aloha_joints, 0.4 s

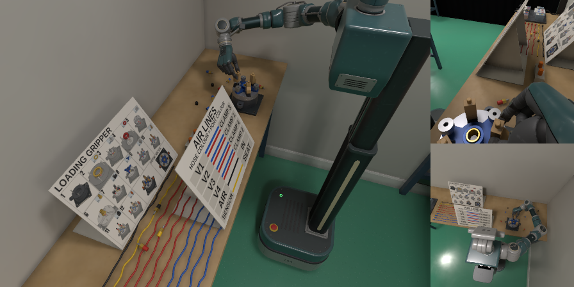R joints 57 45 -67 71 116 -91 -57, 467 -184 149, -53 4 -85, 6 100 1, 7, tips 16 30 125, 16 60 126, 7 45 63, -10 42 56, -22 42 51. Torso joints 814. Base. Camera 189 899 884, 23 -64 -73, -94 -33 0
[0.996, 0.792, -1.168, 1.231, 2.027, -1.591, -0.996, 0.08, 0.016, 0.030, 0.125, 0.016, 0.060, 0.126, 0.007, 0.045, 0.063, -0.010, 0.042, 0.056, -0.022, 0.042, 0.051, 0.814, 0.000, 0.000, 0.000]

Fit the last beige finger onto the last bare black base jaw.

[0.985, 0.790, -1.169, 1.223, 2.016, -1.578, -1.001, 0.00, 0.017, 0.041, 0.122, 0.018, 0.049, 0.122, 0.007, 0.045, 0.063, -0.010, 0.042, 0.056, -0.022, 0.042, 0.051, 0.814, 0.000, 0.000, 0.000]
